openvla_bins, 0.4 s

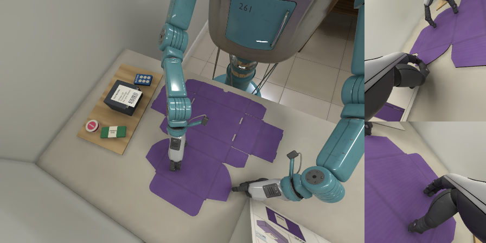R -6 132 640, 10 38 92, -27 90 -34, 79, tips 14 0 125, 21 93 125, 4 95 125. L 240 237 584, -1 36 93, 97 -24 10, 0, tips 32 -78 94, 26 -103 122, 6 -40 64. Base. Camera 657, -10 -37 -93

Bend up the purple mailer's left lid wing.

128 128 128 128 128 128 165 127 141 128 128 119 129 128 118 128 125 125 125 145 97 137 0 128 128 128 131 123 125 128 128 128 128 128 128
